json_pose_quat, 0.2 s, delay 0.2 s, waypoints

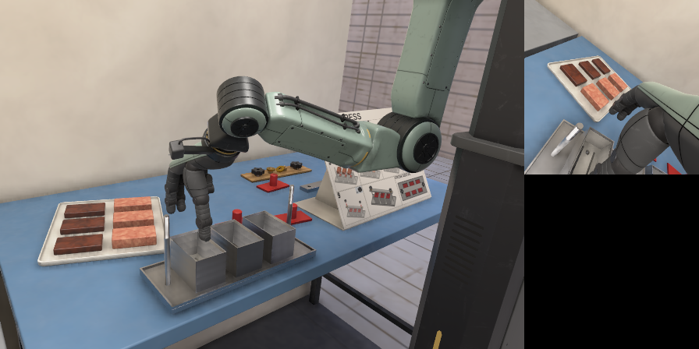R 241 399 123, 3 1 -100, 100 8 3, 101, tips 19 -4 149, 30 117 151, 8 116 150, -13 52 68. Base. Camera -386 638 448, 80 -50 -33, -51 -86 6
{"arm": {"position": [0.241, 0.399, 0.123], "rotation": [0.007, 0.676, 0.736, 0.012], "gripper": 0.101, "thumb": [0.019, -0.004, 0.149], "index": [0.030, 0.117, 0.151], "middle": [0.008, 0.116, 0.150], "ring": [-0.013, 0.052, 0.068]}, "base": [0.000, 0.000, 0.000]}

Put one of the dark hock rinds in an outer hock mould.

{"arm": {"position": [0.286, 0.406, 0.142], "rotation": [0.009, 0.704, 0.710, 0.013], "gripper": 0.106, "thumb": [0.019, -0.007, 0.149], "index": [0.030, 0.118, 0.151], "middle": [0.008, 0.119, 0.150], "ring": [-0.013, 0.051, 0.074]}, "base": [0.000, 0.000, 0.001]}
